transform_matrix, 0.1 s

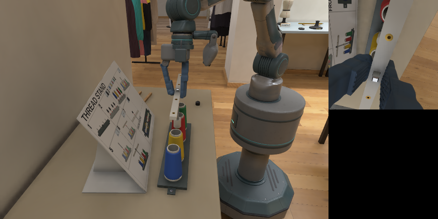R 428 506 235, -1 26 -97, -100 -2 1, 17. Base. Camera 378 1143 558, 14 -85 -51, -99 -15 -2
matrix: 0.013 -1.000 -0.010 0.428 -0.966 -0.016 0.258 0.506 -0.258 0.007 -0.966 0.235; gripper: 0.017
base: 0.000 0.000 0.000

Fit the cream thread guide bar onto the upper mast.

matrix: 0.009 -1.000 -0.012 0.428 -0.967 -0.012 0.255 0.507 -0.255 0.010 -0.967 0.235; gripper: 0.000
